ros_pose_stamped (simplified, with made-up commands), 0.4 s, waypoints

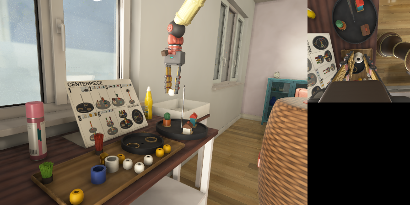R 608 -201 255, 0 1 -100, -100 7 0, 31. Base. Camera 198 611 361, 53 -83 -19, -84 -54 4
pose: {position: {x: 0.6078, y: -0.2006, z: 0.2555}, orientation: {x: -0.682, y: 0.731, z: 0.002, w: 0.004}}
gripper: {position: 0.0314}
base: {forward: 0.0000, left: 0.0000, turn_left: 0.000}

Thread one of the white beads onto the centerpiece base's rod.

pose: {position: {x: 0.6136, y: -0.2966, z: 0.3015}, orientation: {x: -0.719, y: 0.695, z: 0.002, w: 0.002}}
gripper: {position: 0.0286}
